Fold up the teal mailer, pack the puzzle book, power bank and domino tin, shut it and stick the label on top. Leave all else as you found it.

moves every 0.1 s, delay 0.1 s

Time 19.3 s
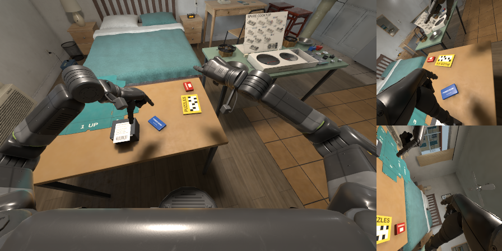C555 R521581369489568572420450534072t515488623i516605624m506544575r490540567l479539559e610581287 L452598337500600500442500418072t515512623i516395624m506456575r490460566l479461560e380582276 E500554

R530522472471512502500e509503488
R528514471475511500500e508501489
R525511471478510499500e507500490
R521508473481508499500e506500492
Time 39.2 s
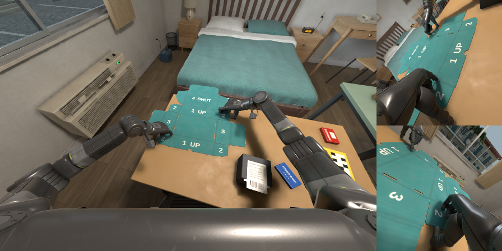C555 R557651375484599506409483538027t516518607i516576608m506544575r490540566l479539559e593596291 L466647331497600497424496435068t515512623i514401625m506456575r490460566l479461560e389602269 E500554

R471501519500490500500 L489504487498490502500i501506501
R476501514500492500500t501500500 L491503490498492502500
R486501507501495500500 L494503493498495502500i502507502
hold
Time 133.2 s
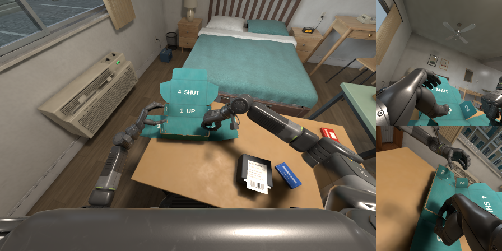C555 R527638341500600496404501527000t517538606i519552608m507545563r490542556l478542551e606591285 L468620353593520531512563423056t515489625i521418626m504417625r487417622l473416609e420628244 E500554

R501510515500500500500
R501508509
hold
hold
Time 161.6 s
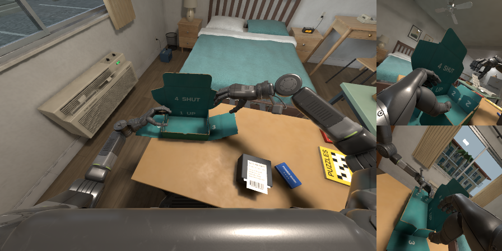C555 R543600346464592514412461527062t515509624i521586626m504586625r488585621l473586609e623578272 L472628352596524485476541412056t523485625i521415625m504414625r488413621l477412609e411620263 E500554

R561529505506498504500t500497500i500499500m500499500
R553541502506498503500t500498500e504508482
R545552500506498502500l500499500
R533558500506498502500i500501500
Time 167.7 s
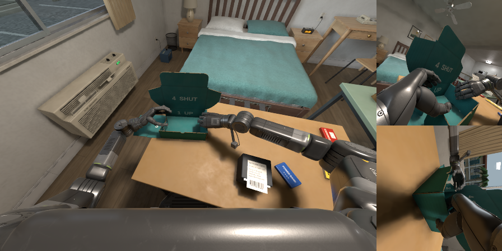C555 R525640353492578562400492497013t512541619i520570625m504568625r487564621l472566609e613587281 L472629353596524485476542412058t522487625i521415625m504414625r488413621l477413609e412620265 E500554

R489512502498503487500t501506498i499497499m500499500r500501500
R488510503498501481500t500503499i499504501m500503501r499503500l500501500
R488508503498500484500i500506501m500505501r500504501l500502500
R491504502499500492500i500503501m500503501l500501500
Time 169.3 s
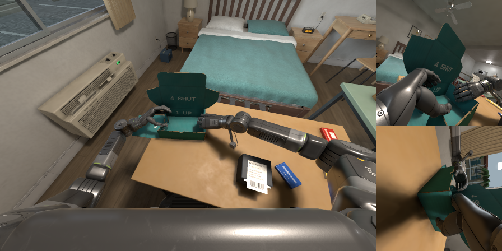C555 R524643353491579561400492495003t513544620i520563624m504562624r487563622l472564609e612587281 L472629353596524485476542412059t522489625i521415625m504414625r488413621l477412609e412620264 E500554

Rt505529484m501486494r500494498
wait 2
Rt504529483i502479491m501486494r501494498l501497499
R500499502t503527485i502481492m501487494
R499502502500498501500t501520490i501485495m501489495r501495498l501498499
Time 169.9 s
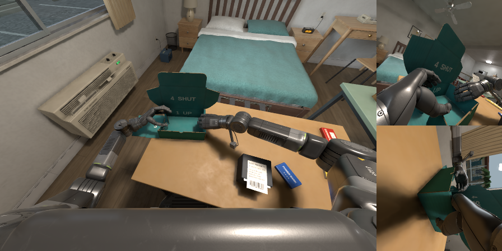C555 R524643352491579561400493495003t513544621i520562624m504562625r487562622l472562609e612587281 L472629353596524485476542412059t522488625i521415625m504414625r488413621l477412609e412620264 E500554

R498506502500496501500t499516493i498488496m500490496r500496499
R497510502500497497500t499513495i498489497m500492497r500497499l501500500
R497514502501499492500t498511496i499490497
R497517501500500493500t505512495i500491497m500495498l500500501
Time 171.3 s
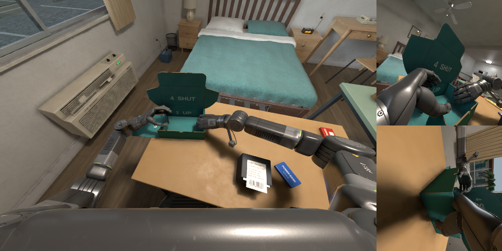C555 R523645354493579561400498491005t512539622i521560624m504559624r488559621l473560609e609587285 L472629354596524486476542412059t521488625i521415625m504414625r488413621l476412609e412620266 E500554

R500515501 L500494498
R500511502 L498481497e487497493
R499507502 L489475497
R499503502 L476479496t499502500i500499500l498496499
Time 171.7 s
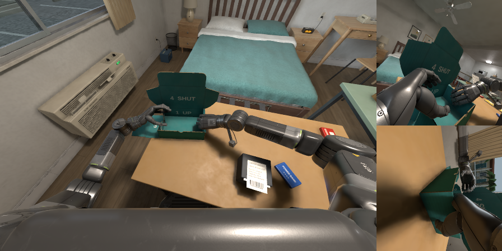C555 R523645354493580560400498491005t512540622i521560624m504559624r488559621l473560609e610586285 L472624352596524485476541412062t516491625i521415625m504414625r488413621l474414610e410619264 E500554

R499501501 L456487495
R499499501501499499500i500495498l500499500 L442494495501500501500t500503500i500497500m500498500r500498500
R503499501 L449501494507501508500l500498499
R508499501501499500500i500494498m500497499 L465504493514502516500
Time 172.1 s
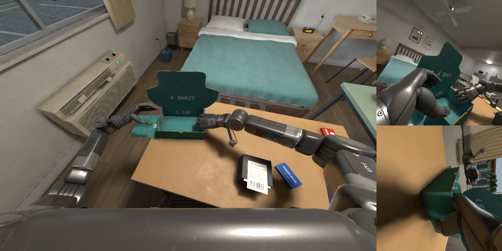C555 R523644353494579560401500490005t514540622i521561624m504560624r488559621l473560609e610586284 L453619349595526486476542413066t515493625i521413625m504413625r488412621l472410609e401615259 E500554

R514499502501498500500t502510497 L475506492517503521500e480485497
R518500502500496500500 L479508492518503522500e480486495
R518500502500496500500 L479511492518503522500
R515500501500497500500 L480514493518503522500
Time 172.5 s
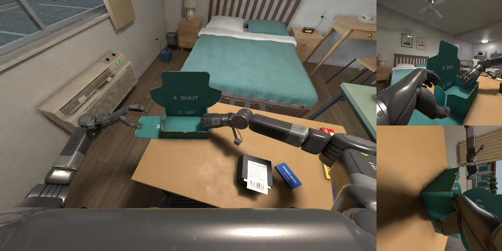C555 R529644354491579560401500486005t514540622i521562625m504560624r488559621l473559609e612583283 L441624347583556493458553426068t515494625i521412625m504412625r488411621l474413610e393610258 E500554

R511500501500498500500e505493498 L483517495517503522500
R507500501 L486521496517503521500
R504501500 L490525496518503521500
R502503499t501511496i499493498m500496499 L495529496518502521500
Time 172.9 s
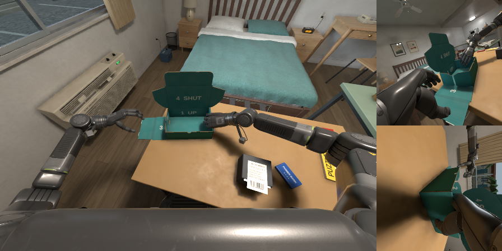C555 R532644355490579560401500484005t513540623i521562625m504560624r488559621l473559609e615580283 L434633345562578507439554442068t515494625i521412625m504412625r488411621l474413610e388607254 E500554

R502505499 L500535496515502519500
R502508499 L504538496512502515500
L504525498507501509500
R502508499 L502509500
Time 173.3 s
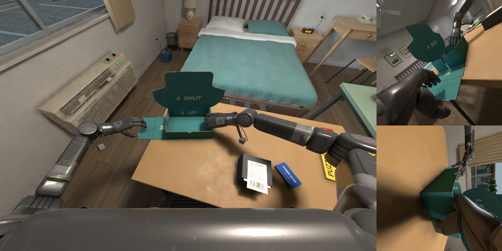C555 R533645356490579560401499484005t512541622i521561625m504560625r488559621l473559609e615581283 L433648345541588523425547455068t515494625i521412625m504412625r488411621l474413610e390610250 E500554

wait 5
L501499501
hold
hold
hold
L501480499
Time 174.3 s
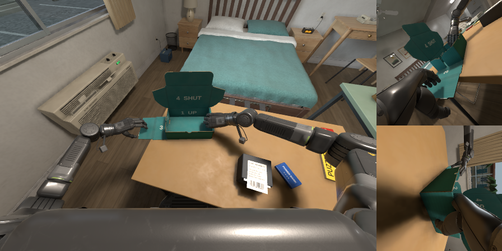C555 R533645356490579560401499484005t512541622i520561625m504560625r488559621l473559609e615581283 L433649345540588524424547455068t515494625i521412625m504412625r488411621l474413610e390610249 E500554

Ri500493498m501495498l500499500 L504464498499498500500
L520473494498490502500
L539493490497481503500
L546501489498478503500e496498482
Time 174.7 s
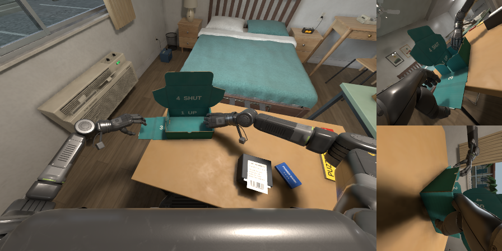C555 R533645355490579560401499484005t512541622i521561625m504560624r488559621l473558609e615581283 L436639344538589525426545450068t515494625i521412625m504412625r488411621l474413610e387607246 E500554

L543500492499481501500
L540499493499483501500e531528487
L536501495499485501500e550540486
L535502499499491501500e547533493
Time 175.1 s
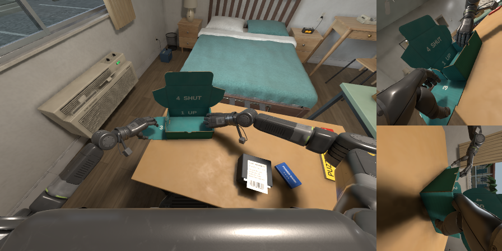C555 R533645356490579560401499484005t512541622i521561625m504560624r488559621l473558609e615581283 L453640339527591532442542430068t515494625i521412625m504412625r488411621l474413610e391612240 E500554

L532504502e535521502
L528503502e526514505
L521501501e518509504
L512499501e510505502
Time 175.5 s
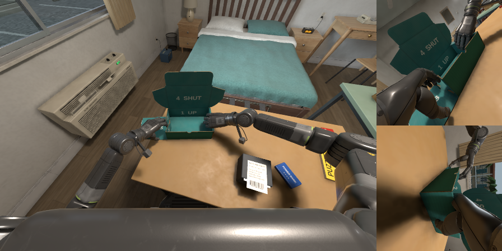C555 R532645356490579560401499484005t512541622i521561625m504560624r488559621l473558609e614581283 L466641339524591533447541425068t515494625i521412625m504412625r488411621l474413610e407623239 E500554

L498500501e497499500
L476499500
L459498501500503500500e463480495
L455498504501510499500e453470503
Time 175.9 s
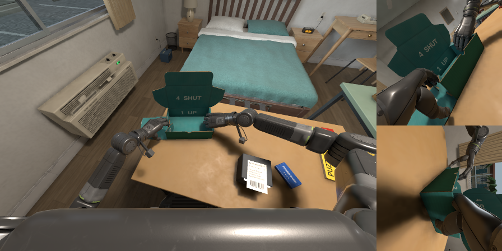C555 R532644356489579560401499484005t512541622i521561625m504560624r488559621l473558609e614581283 L465640339523591533447541425068t515494625i521412625m504412625r488411621l474413610e406622239 E500554

L457498508501515498500e457469510
L457498511502518498500e468474514
L457498510502519497500e480482515
L458497510502519497500
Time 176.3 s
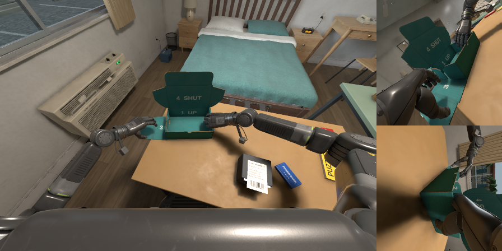C555 R533644356490579560401499484005t512541622i521561625m504560624r488559621l473558609e615581283 L447640341531590530435543437068t515494625i521412625m504412625r488411621l474413610e389610242 E500554

L463502509502517497500
L479520507
L494533505500503500500
L501524502500501501500
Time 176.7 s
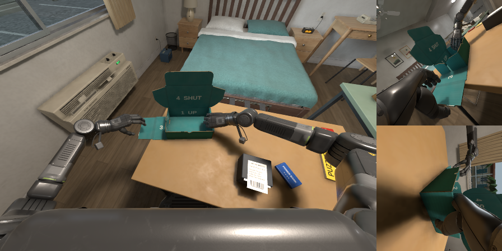C555 R533644355490579560401499484005t512541622i521561625m504560624r488559621l473558609e615581283 L432642345540588524425547454068t515494625i521412625m504412625r488411621l474413610e388608249 E500554

L501508501
hold
hold
L509500502500502500500
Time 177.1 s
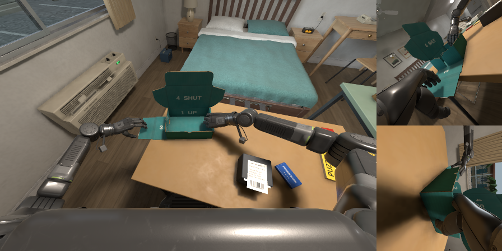C555 R533644355490579560401499484005t512541622i521561625m504560624r488559621l473558609e615581283 L432649345540588524424547455068t515494625i521412625m504412625r488411621l474413610e390610250 E500554

L518500502500503500500
L524500502500503500500
L523496502
L515484501501503498500
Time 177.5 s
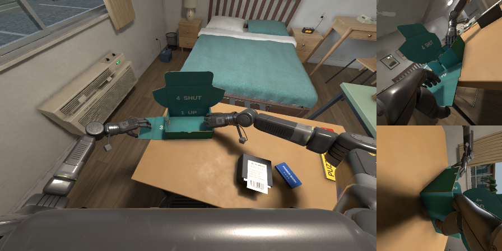C555 R533644355490579560401499484005t512541622i521561625m504560624r488559621l473558609e615581283 L439649345541588523422547458069t515496624i521412625m504412625r488411621l474413610e392611251 E500554

L508471500501506497500
L508462501501506498500t502493501
L512459502500505499500t502492501
L517459503499505500500t502492501
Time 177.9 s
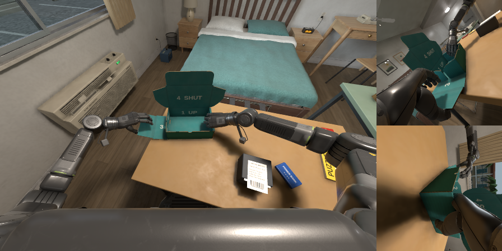C555 R533644356490579560401499484005t512540623i521561624m504559624r488559621l473558609e615581283 L443637345544587521421549464072t514499624i521412625m504412625r488411621l474413610e391610254 E500554

L522461503499505501500t502493500
L526464503499504502500t501494500e496488520
L531467503499504503500
L534472504499505503500
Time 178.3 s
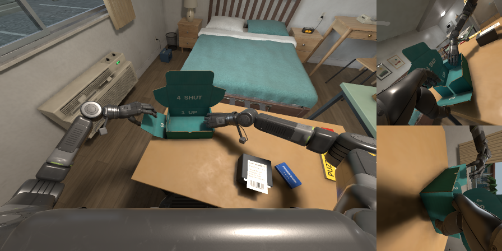C555 R533644356490579560401499484005t512540623i521561624m504559624r488559621l473558609e615581283 L452621346543589517417547468066t516493624i521412625m504412625r488411621l474413610e389605260 E500554

L538476504498505503500t499498500
L541481504498505504500
L542486503499504505500
L544493503499504505500t499499500
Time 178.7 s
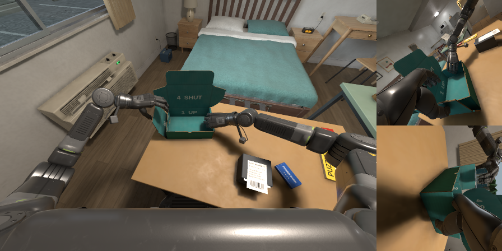C555 R533645356490579560401499484005t512540623i521561624m504559624r488559621l473558609e615581283 L468612347539591512413541474066t516493624i521412625m504412625r488411621l474413610e392603272 E500554

L540496503499504505500t498499500
L516488501499503503500t498500500
L488479500
L472475499
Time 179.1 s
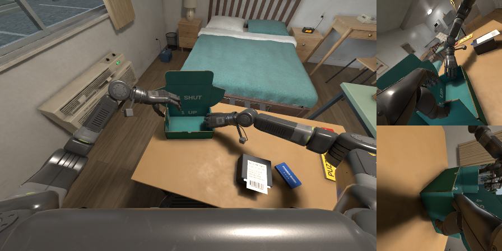C555 R532644355489579560401499484005t512540623i521561624m504559624r488559621l473558609e614581283 L478608347534594508409535477066t514493624i521412625m504412625r488411621l474413610e399602282 E500554

L466477500t501499500i500502500m500503500r500503500l499499499
L452484506502501498500t501500500i500508500m500505500r500505500l499505499
L437494512505502497500i500510500m500505500r500505500l499506499
L429505514506502496500i500505500m500505500r500505500
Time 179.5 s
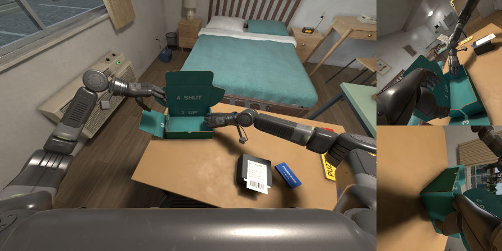C555 R533645356490579560401499484005t512540623i521561624m504559624r488559621l473558609e614581283 L461600349536593510410537479062t515493624i521416625m504415625r488414621l473417610e392596280 E500554

L431514512505501496500i500504500m500505500r500505500
L437530508505501496500t500496500m500501500r500505500
L444544504506502496500t501480499i500510499m500504499
L453555502506502497500t500495500i500501500m500502500
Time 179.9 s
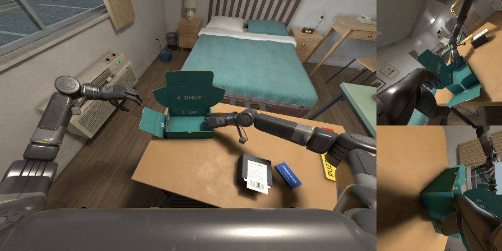C555 R533645356490579560401499484005t512540623i521561624m504559624r488559621l473558609e615581283 L433609354542589517412545484056t515491624i521422625m504419625r488420621l473419609e386595272 E500554

L464561501506501497500t500499500m500501500
L489566501504501498500t500503500m500500501
L513563501502501499500i500498500
L517539501t500499500
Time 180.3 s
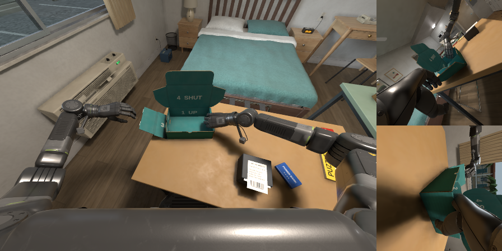C555 R533644356490579560401499484005t512540623i521561624m504559624r488559621l473558609e615581283 L423634354547585523414551489048t515485624i521423625m504421625r488421621l473419609e390601269 E500554

L509515500
hold
hold
L508491502
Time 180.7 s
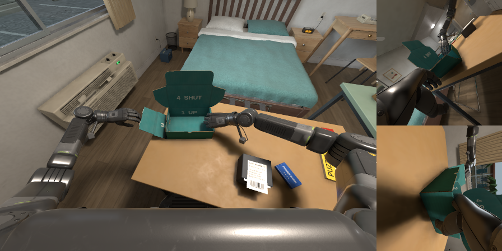C555 R533645356490579560401499484005t512540623i521561624m504559624r488559621l473558609e615581283 L426641354547585523414550490048t515485624i521422625m504421626r488421621l473419609e393605270 E500554

L516482503t500503500i500497500m500498500r500497500l500497500
L518477502t500504500i500496500m500496500r500496500
L516475501t500502500i500498500m500498500r500498500e494496498
L518474500t500504500i500496500m500496500r500496500l500496500
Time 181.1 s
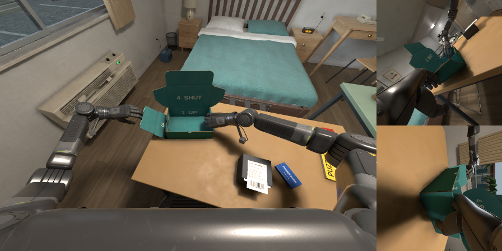C555 R533645356490579560401499484005t512540623i521561624m504559624r488559621l473558609e615581283 L432634355547585523414550490053t515487624i521419625m504419626r488418621l473417609e393605269 E500554

L522474501
L526476501l500498500
L529478501
L533482501m500498499
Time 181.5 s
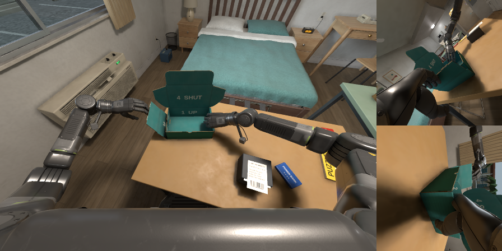C555 R533644356490579560401499484005t512540623i521561624m504559624r488559621l473558609e615581283 L441624355547586523414550490059t515490624i521416625m504417626r488415621l473413609e392604269 E500554

L535485501
L536489501
L536492501t500501500i500499500m500498500r500499500l500499500
L539497501500500504500
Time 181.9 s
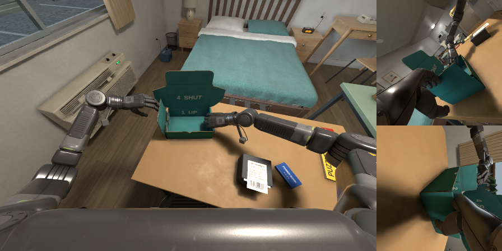C555 R533644356490579560401499484005t512540623i521561624m504559624r488559621l473558609e615581283 L456618355547585523414550489060t515491624i521416625m504416625r488415621l473414609e395605272 E500554

L540502502499500508500t500503500i500497500m500497500r500498500l500497500
L538508501499500511500t500504500i500495500m500497500r500497500l500497500
L532514501499500513500i500493500r500497500
L527519501499500514500
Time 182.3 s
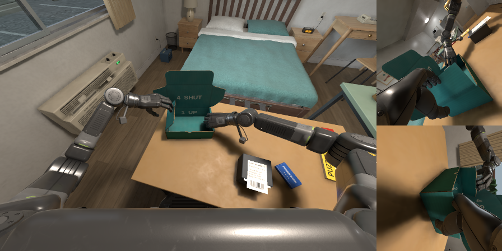C555 R533644356490579560401499484005t512540623i521561624m504559624r488559621l473558609e615581283 L471620355536591522408539489064t515494624i521416625m504412625r488413621l473410609e400606277 E500554

L522522501499500514500i501493500
L515523500501500514500
L508524500504501514500t500497500i500501500m500503501r500503500l500502500
Rt502512496m500495498 L503523500507502514500i500504500l500503500
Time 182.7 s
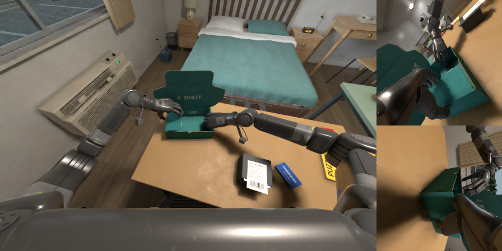C555 R533644355490579560401499484005t512540623i521561624m504559624r488559621l473558609e614581283 L478630355516596522402519489070t515495624i521409626m504412625r488411621l473410609e405605283 E500554

L500521500510503514500t500495500i500507500m500505500r500505500l500505500
L498517500512504513500t500495500i500505500m500505500r500505500l500505500
L496515499513504513500i500507500m500505500r500505500l500506500
L496513499514505512500t500496500i500501500m500505500r500505500l500505500
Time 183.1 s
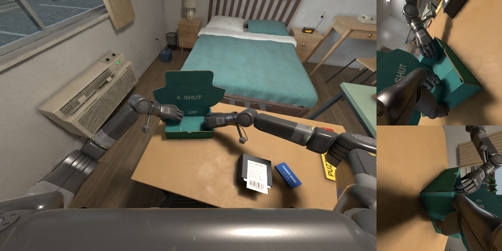C555 R533644355490579560401499484005t512540623i521561624m504559624r488559621l473558609e614581283 L478637356499593536400501495059t515490624i521414625m504417625r488417621l473416609e406606283 E500554

L496511498514505510500t500494500i500499500m500505500r500505500l499505500
L495509498513505508500t500490500m500505500r500505500l499505500
L494508499511504506500t500489500m500501500r500507500l500505500
L493506499509504501500t500493500i500501500r500507500l500501500
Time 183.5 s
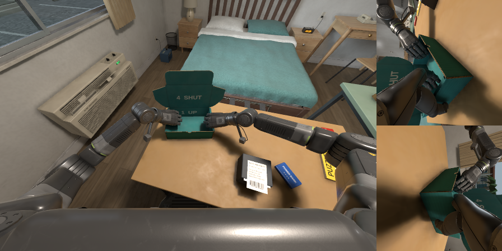C555 R533644356489579560401499484005t512540623i521561624m504559624r488559621l473558609e614581283 L476641355491584554401488501049t515482624i521414625m504422626r488423621l472423609e403607279 E500554

L493504499508503496500t500498499i500505500m500502499r500499500l500498500
L492503499504502492500r500497500
L492501500501501488500t500498499i500508500m500506499r500499500l500501500
L492500501500501488500
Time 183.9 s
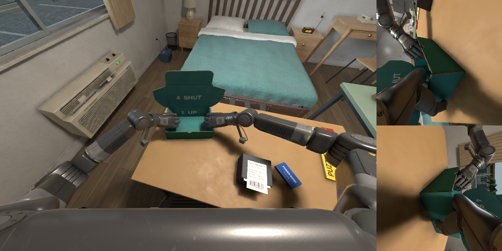C555 R532644355489579560401499484005t512540623i521561625m504559624r488559621l473558609e614581283 L473643355498579562400495504044t515477624i521415625m504422625r488424621l472422609e399608273 E500554

L494499501499502490500
L495498502499503493500t500496500i500505500m500504500r500502500l500502500
L496498502500503496500t500495500i500505500m500505500l500502500
L496498501500503499500t501494499i500506499m500506499r500502500l500502500
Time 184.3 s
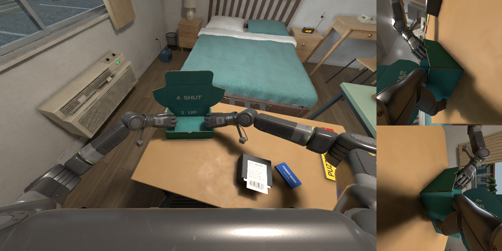C555 R533644355489579560401499484005t512540623i521561625m504559624r488559621l473558609e614581283 L472643355511579561401507508037t515474623i521420625m504425625r488427621l473425609e395606270 E500554

L496498501500503501500t501494499i500507499m500507499r500503500l500503500
Lt501493498i500507499m500507498r500503500l500503500
Lt500494499i500507500m500507499r500503500l500503500
Lt500494498i500508499m500507498r500502500l500503500
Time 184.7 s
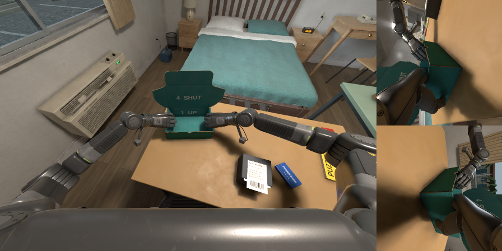C555 R532644355489579560401499484005t512540623i521561625m504559624r488559621l473558609e614581283 L471643355512579561401507511026t516466622i521424625m504428625r488430621l473428609e394605271 E500554

Lt500494499i500508499m500508499r500502500
Lt500493498i500509498m500508498r500502500l500503500
Lt500493498r500502500
L499499501t501491498i500510499m501508498r500503500l500502500
L503500501500497504500t501490497m501509498r500502500
